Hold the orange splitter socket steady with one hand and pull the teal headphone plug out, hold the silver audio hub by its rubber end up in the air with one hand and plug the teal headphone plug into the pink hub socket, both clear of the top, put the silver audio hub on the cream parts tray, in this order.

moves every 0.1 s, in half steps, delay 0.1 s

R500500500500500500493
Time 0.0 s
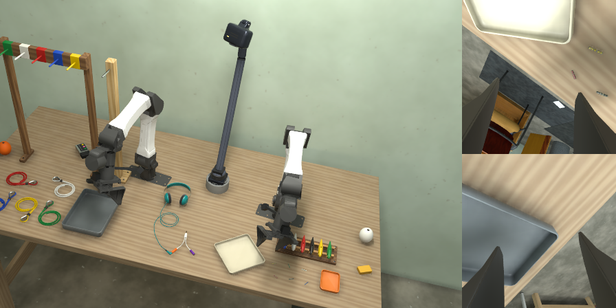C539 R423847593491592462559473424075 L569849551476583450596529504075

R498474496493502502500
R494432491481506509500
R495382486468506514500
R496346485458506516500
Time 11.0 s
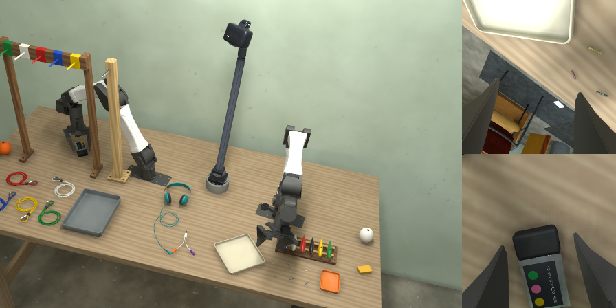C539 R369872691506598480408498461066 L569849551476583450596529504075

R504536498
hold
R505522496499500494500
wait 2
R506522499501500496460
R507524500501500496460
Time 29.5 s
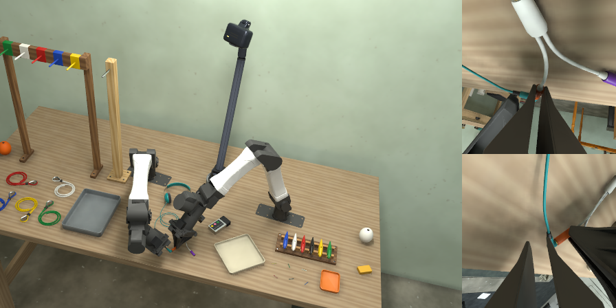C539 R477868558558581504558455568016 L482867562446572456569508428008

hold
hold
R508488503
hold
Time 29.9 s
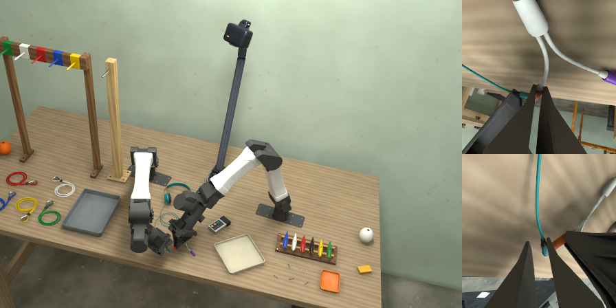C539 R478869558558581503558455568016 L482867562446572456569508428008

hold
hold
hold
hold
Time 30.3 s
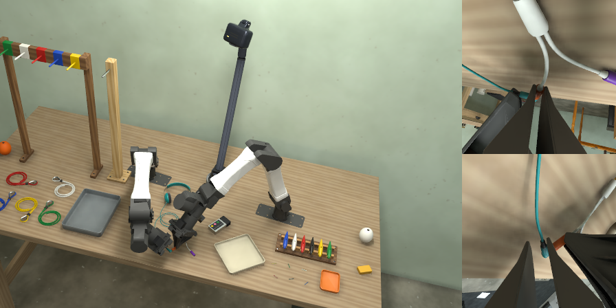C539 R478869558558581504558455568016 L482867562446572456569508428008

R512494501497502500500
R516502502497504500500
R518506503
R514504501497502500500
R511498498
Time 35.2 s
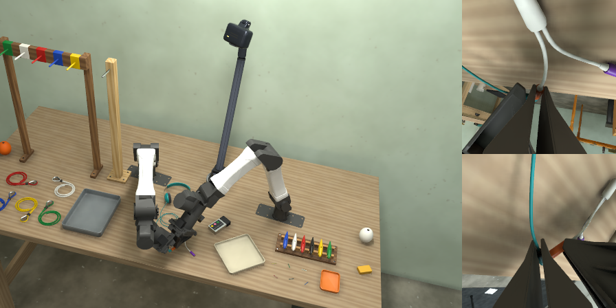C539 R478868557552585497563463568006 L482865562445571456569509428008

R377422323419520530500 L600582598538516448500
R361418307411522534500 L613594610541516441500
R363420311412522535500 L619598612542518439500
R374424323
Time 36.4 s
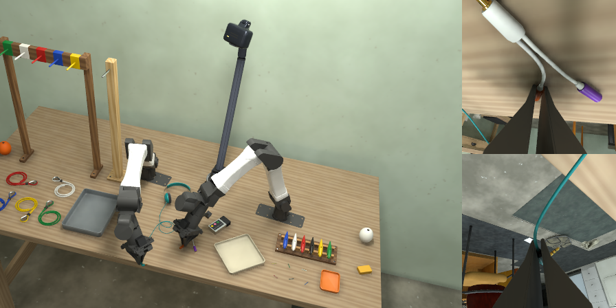C539 R458860532536584460574500567006 L489871569454582465567506426008

hold
L553538549
hold
hold
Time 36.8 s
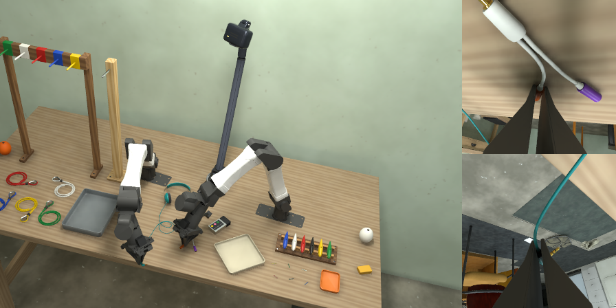C539 R458860532536584460574500567006 L490871570455582466567506426008

hold
hold
R512480504504506495500 L523520522508502486500
R523482517517512487500 L494504498499496494500
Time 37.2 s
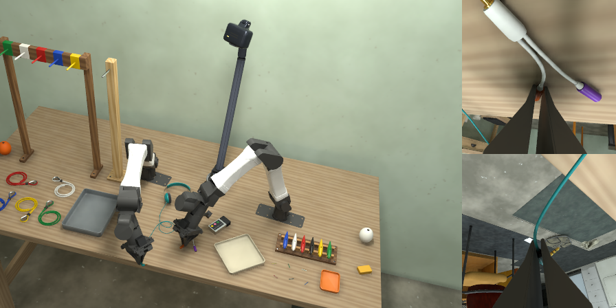C539 R458860532536585461575499566006 L489871569454582465567506426008

R531478525524518481500 L477500483492490497500
R534482528529522477500 L463498476490488497500
R536490536535524476500 L464498474490488497500
R535494540537524477500 L469502475491488499500
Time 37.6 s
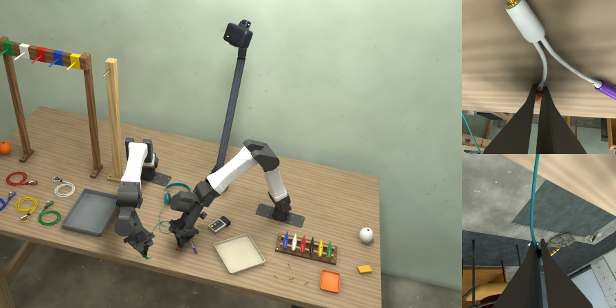C539 R462854536542585467581482556006 L485871566457580458571502430008

R536490542538524478500 L485512484495490496500
R536484539534522480500 L499520494499494494500
R528488523523514485500 L504518501
hold
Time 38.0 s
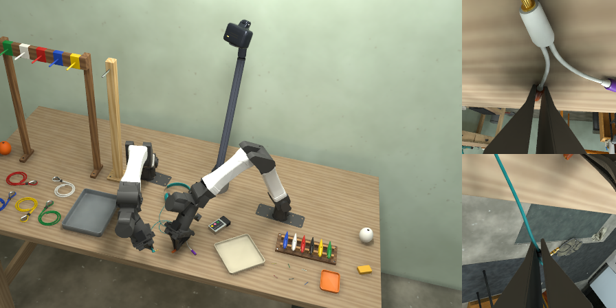C539 R468851544548585478584462538006 L483871563459579454574500433008

R510502503
hold
R509504504505502496500 L504518501499498494540
R517494515513508492500 L504518501499498494540
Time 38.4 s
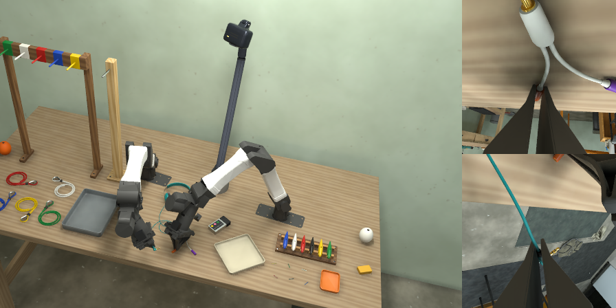C539 R468851544549585479584460536006 L483871563459579454574500433008

R526482526525516486500 L504510501501498496540
R534476532532520484500 L491472509502502504536
R536478529533522482500 L482434521503504512500
R538484523530522482500 L504420538503504512500
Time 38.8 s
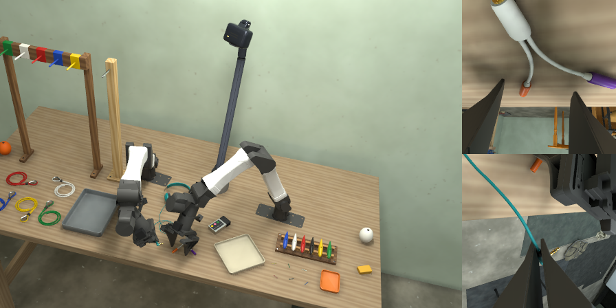C539 R473847549554583487583448518006 L484868563462579453575496434066

R537488517529520481500 L539424551501504508500
R540484527530520482500 L562442565500506510500
R539480538533520482500 L576466573499506509500
R541482550537520483500 L585488577501506506500
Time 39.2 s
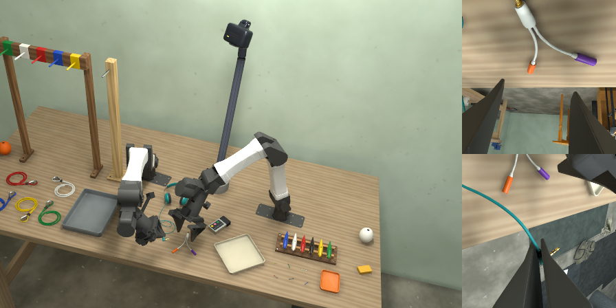C539 R479844553562579493579438497006 L494857573457577453573500432066

R538482553538520486500 L591500579502506501500
R534478545531516488500 L591502576500504500500
R529474538523514489500 L593500573499504502500
R524478528517512490500 L592498570498504503500
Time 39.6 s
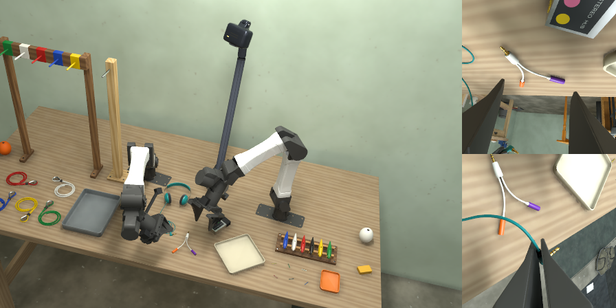C539 R484844560566575503573436476006 L508857585455577455571501429066

R523482522516512492500 L592500570
R528486523521514491500 L591504572497504500500
R534486532530516490500 L591508569497506500500
R538486543534518490500 L566522548498504503500
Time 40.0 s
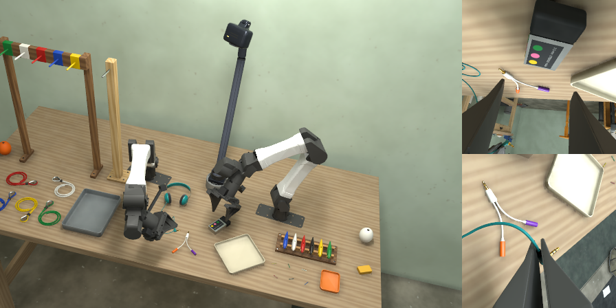C539 R488843565570570509567438459006 L526856600451575457568502427066

R540488547534518490500 L536532526
R542490548533520492500 L516530509
R543492546533518492500 L505516504
R543492546535518493500 L502506501499500502500
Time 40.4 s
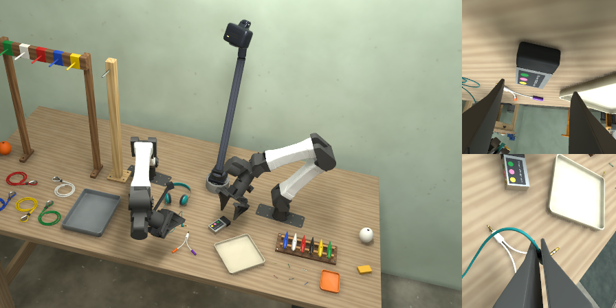C539 R495843574575565516558448437006 L530861604450575457568502426066

R541490545536518494500
R540490544538518496500
R538490543537516497500
R538492543537516497500
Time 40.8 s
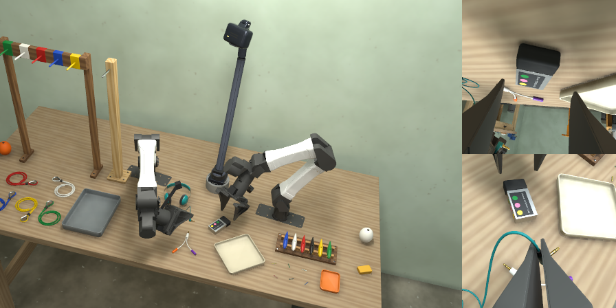C539 R502844581578559523549465420006 L530861604450575457567503426066

R540492544537516500500
R538492543537514500500
R536494539534512500500
R524494528523508499500
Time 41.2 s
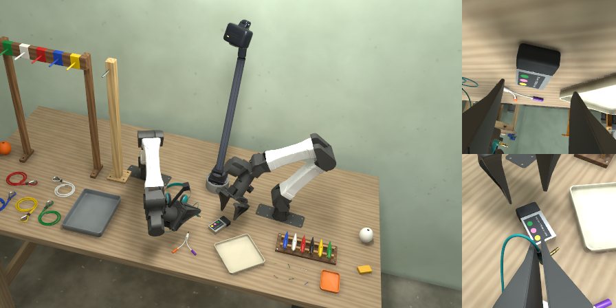C539 R509845588579553529542487410006 L530861604450575457567503426066

hold
hold
R503488502498502496500
hold
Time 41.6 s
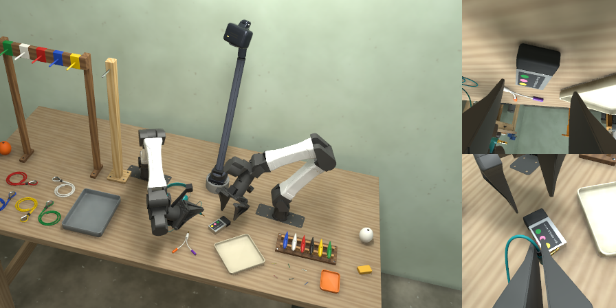C539 R510845590579553530541491409006 L530861604450575457567503426066

hold
L488526496500500497500
L480548493499502494500
L483558493499502492500
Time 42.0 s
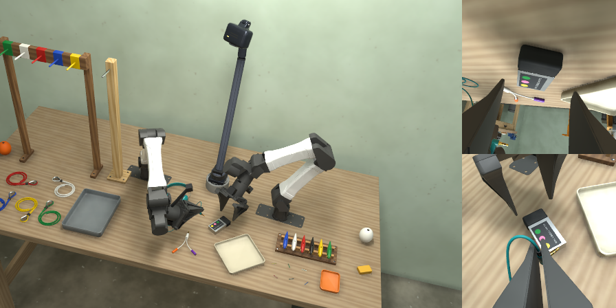C539 R510845590580553530540491409006 L528864603450575457567502426066

L498550493
L505542496
L513540499501500496500
L512530501
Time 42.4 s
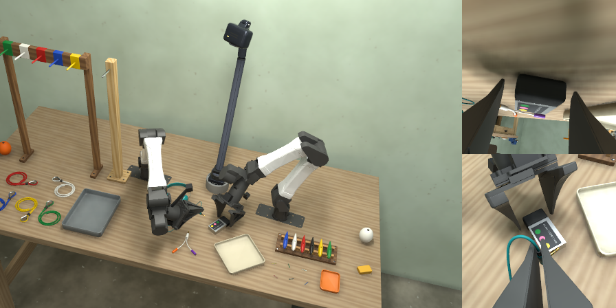C539 R510845590580553530540491409006 L528871603451576457567501426065

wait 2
L491494496499500504500
L479476495499500512500
L494498498502500504500
L514526501502500494500
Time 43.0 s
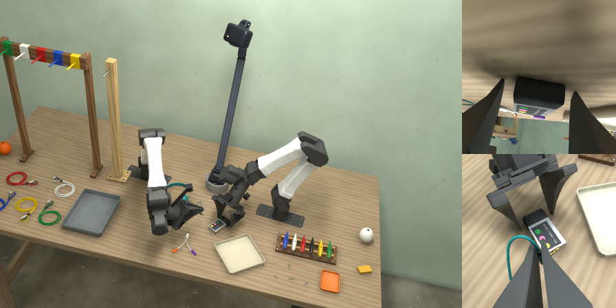C539 R510845590580553530540491409006 L528871603451576456567501426066

L519530501501500491500
L518528499
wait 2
L496498492498500503500
L482478487497498510500
L500500493500500503500
L522530501501500491500
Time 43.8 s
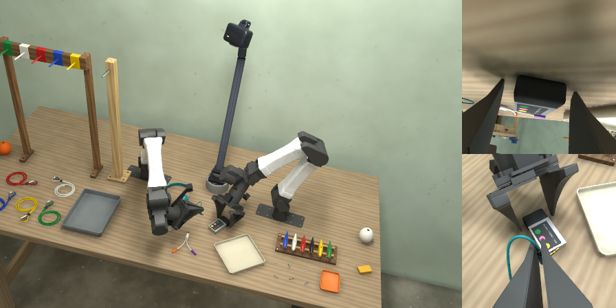C539 R510845590580553530540491409006 L527870602450575456567501426066

L525534503503502490500
L522532501
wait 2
L519530501500500490460
L518532503500500490460
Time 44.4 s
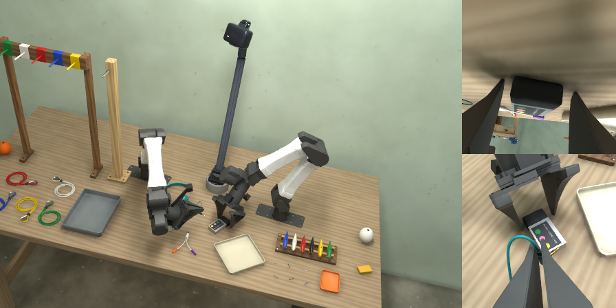C539 R510845590580553530540491409006 L528871602451575457567501426066

L518532503501500491460
L522530501503500490460
L520530503503500490490
L520530503503500490490
L520530503503500490490
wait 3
L508484499502500497500
L499442492499500504500
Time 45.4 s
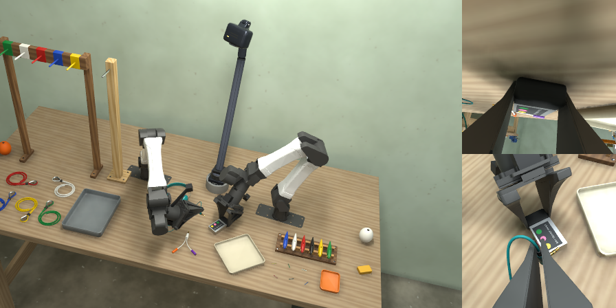C539 R510845590580553530540491409006 L527871602451575456567501426043

L495410476496496509500
R506488499 L486400462488494516500
R517494483 L491422444479488519500
R530500465499500494500 L503448428471482519500
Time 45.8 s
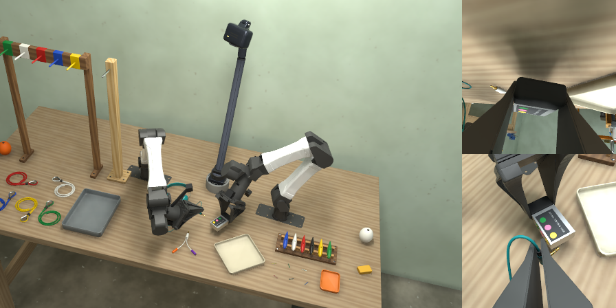C539 R510845590580553530540491409006 L528859597450572451569499428043

R538502461498500493500 L504456424470478518500
R536502472 L502460430471480516500
R523500485 L499472454481488513500
L501486476490494507500
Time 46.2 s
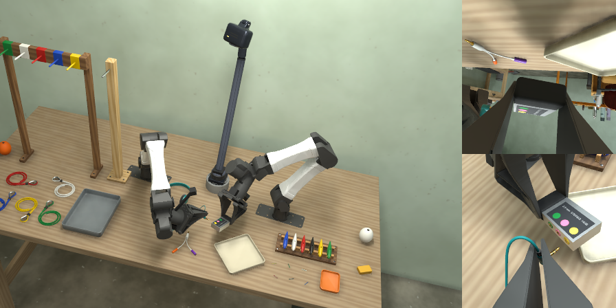C539 R515845584580552529540488409006 L529851585451557435577494437043

R506500495502500497500
hold
hold
hold
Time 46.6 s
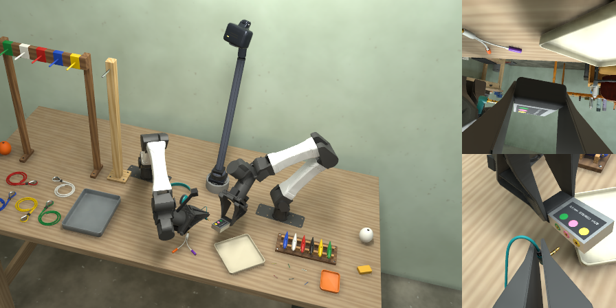C539 R515846584580552529540488409006 L529851584450556434578494437043

R510498500 L492490497496500505500
R513498502502498497500 L486486499497502508500
R515500506 L483484500496502509500
R514498508502496497500 L483486503
R512500507 L485488504497502508500
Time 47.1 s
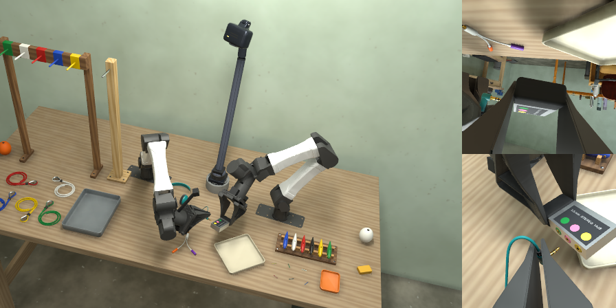C539 R517846585580552530541488410006 L528850584449555434577496436043

R509500504 L486488502
R509500501
L488488499
L488486499
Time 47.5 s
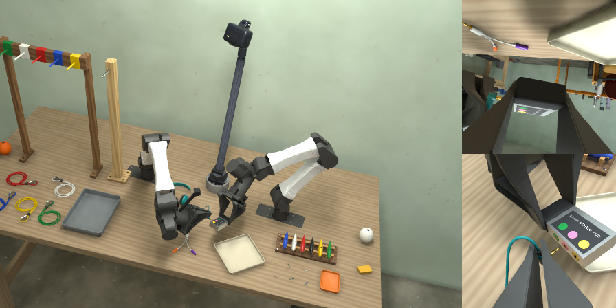C539 R518846585580552530542488410006 L527850585448554434576496435043

hold
hold
hold
R507500500506502499500 L488484499499498509500
R507500498508504499500 L486486502500498510500
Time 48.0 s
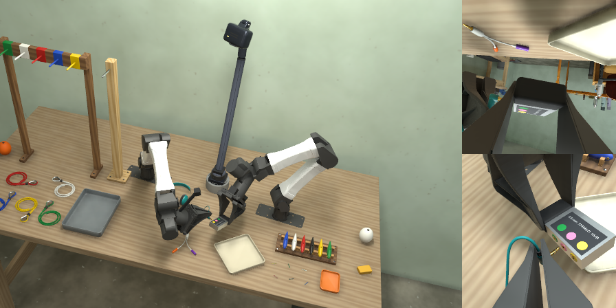C539 R518846585580552530542488410006 L527850586447554435576495435043

R507500498508504499500 L486486502502498511500
L486486502
R506500499506500499500
hold
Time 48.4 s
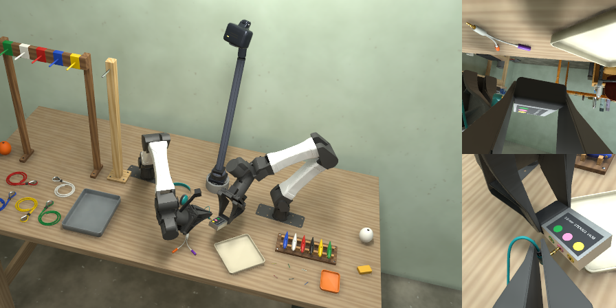C539 R518845585580552530540491409006 L526850586447554435576498435043

R506500499
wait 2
L490486500498500506500
L491486499496500505500
R506500499500500497500
R507500498 L488484499498502506500
R509494494498500493500 L478480506500506510500
R513486489494500491500 L467474515504510515500
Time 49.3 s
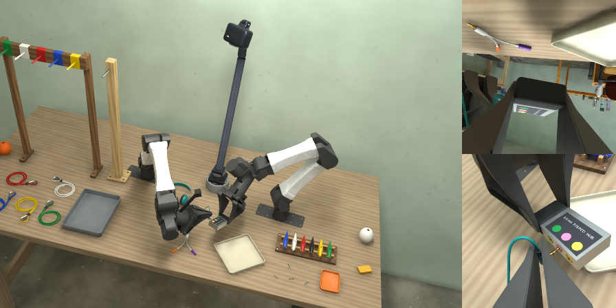C539 R518845585580552530540491409006 L526850586447554435576497435043

R515482486493500490500 L457468521506512519500
R516478482489500487500 L453464527506516522500
R516478482 L452464529
L452464529
L452466529509516521500
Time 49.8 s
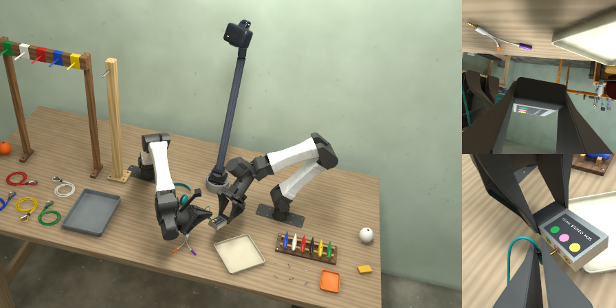C539 R518845584580551530540490409006 L525849586446553435576497435043

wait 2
R509498484496500499500 L456460523506512522500
R506506485499500504500 L464458518503510522500
R513478485494498495500 L477490521506512509500
R519452484486498485500 L486520522510514497500
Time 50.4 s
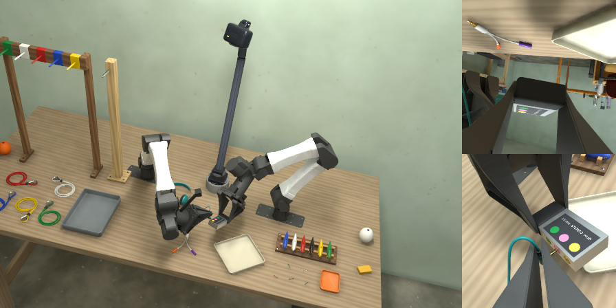C539 R518844584580552531540493409006 L526849586446553434576497435043

R516470482489500487500 L473500523508514506500
R508492479491502491500 L463478523507514515500
R506486472490504490500 L470496528509516509500
R504476471487504488500 L476516532510516500500
R514486488493500490500 L467492525507514510500
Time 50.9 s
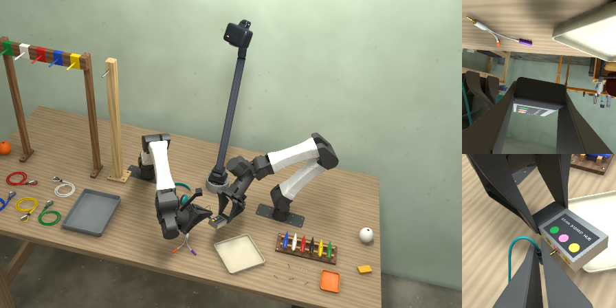C539 R518844583579553530540492409006 L525849586446552434576497435043

R522496504499496492500 L453464517505510524500
R521488495495498489500 L452464522508514523500
R521478485491500486500 L453472530510518520500
R524474481487500483500 L447470538512522521500
R528470478486500482500 L439466547515526523500
R532466476484498478500 L431462554517530527500
R534462473482498477500 L425458562519534529500
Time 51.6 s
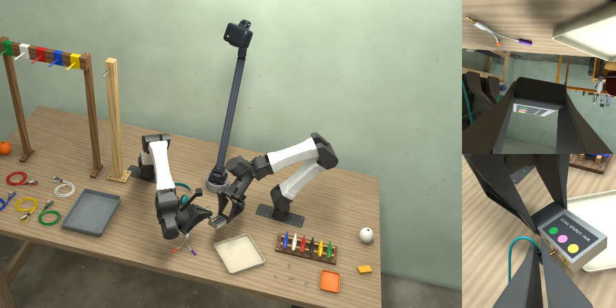C539 R519843583579553530540492409006 L525848586445552434576497435043

L425458562
L425460562520534530500
hold
hold
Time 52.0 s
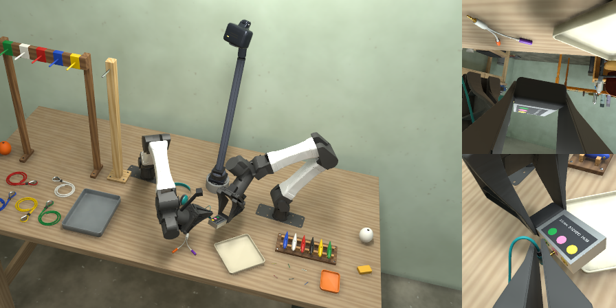C539 R519843583579553531540492409006 L525848586445552434576497435043

R533460472 L427458558518532530500
R535456469479498477500 L425452559
R544444463474498471500 L407444580523544537500
R552436459467498464500 L388436609530558544500
R561426453463496456500 L371430636535572553500
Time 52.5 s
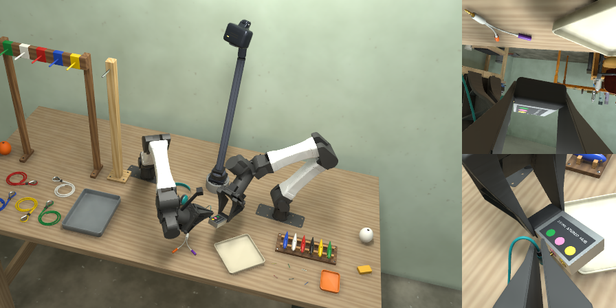C539 R520841582579553530540491409006 L524846585445550433576497435043

R569414449456494448500 L356418663541584560500
R571400448449492441500 L342402689546598566500
R577386445444490434500 L330388715551610572500
R577384445442490433500 L327382726554614575500
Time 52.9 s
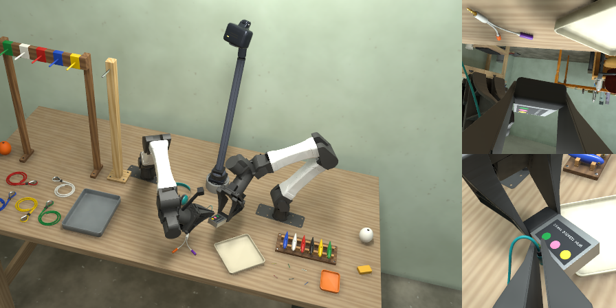C539 R521841581580553529540489409006 L523845586443549434575498434043

L327380730556616576500
L327380733554618575500
L328380731554618575500
hold
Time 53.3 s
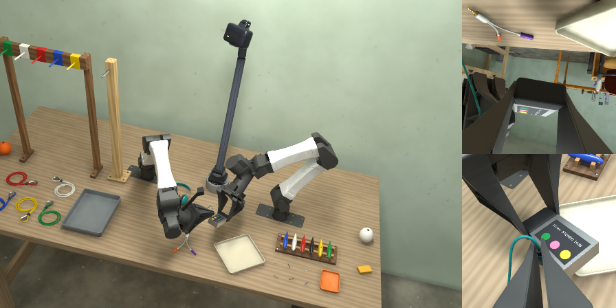C539 R521841581580553529540489409006 L522845586443549434575499434043

R575388448444490434500 L330382725553614573500
R567404452451492442500 L340396702550604567500
R558424458460494453500 L354412673545590560500
R548442465470496463500 L371426646539578551500
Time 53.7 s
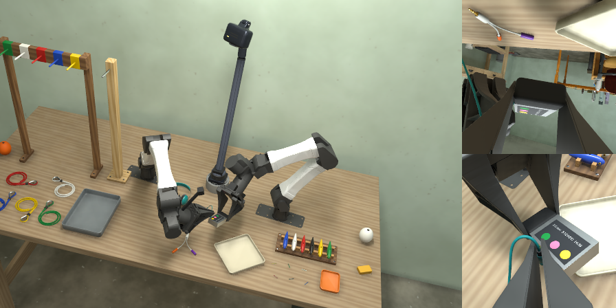C539 R520841582580553529541490409006 L523845586443549434575498434043

R537460473480498473500 L390442620534564545500
R527476480487500481500 L410454593528552536500
R514492488494500491500 L430466568522538528500
R502508497501502498500 L454478546514526518500
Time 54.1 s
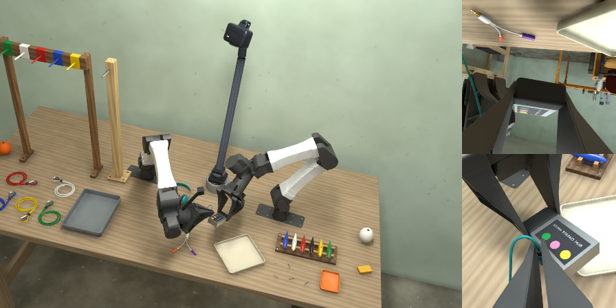C539 R520841582579553531541492409006 L524846587444550434576498435043

R496520502505502504500 L475490524509514509500
R500518497502502501500 L486496505504506505500
R506508492497500498500 L493498492500500503500
L493498490498500503500
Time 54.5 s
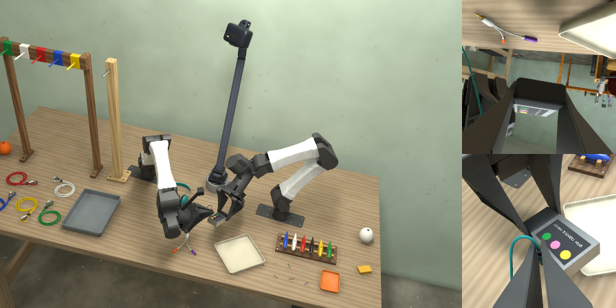C539 R519842583579553532541493409006 L525847587446552434576497435043

R503506492498502499500
hold
hold
R504506498501500498510
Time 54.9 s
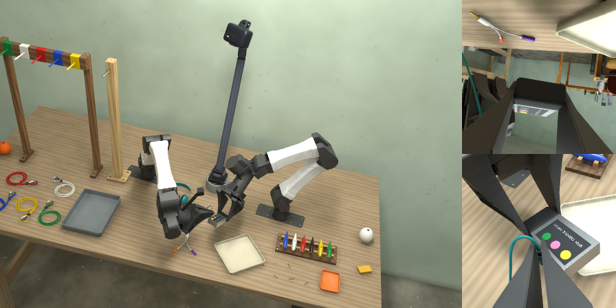C539 R520842582579553531541492409006 L525847586446552433576496436043

hold
hold
hold
R501504496
R487500491498500499500
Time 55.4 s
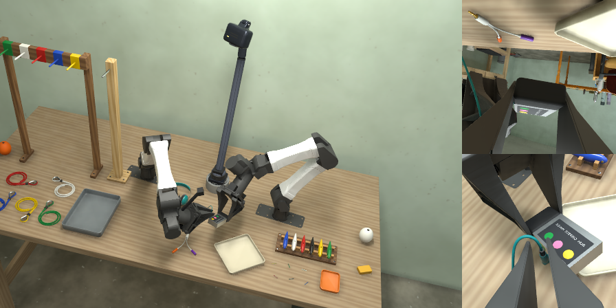C539 R519842583579553531541492409016 L525847586447551433577496436043

R475494487497500500500
R466486482
R461482479
R454478474494500501500
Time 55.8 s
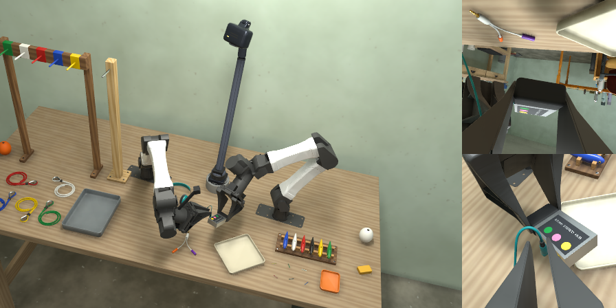C539 R514838581579553530541491409016 L525847586446551433577497436043

R451478472490500500500
R464486478
R481498489496500502500
R492506494
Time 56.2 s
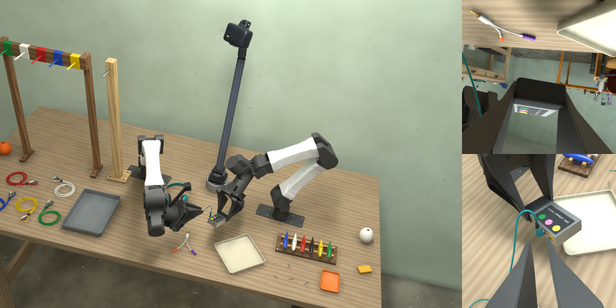C539 R508834578580554528540487409016 L525847586446551433577497436043

hold
R497504500 L497500498502502501500
R505492524500500500500 L521504478507498498500
R513478549504500498500 L549508457515492493500
R520466571506500499500 L564506436518488493500
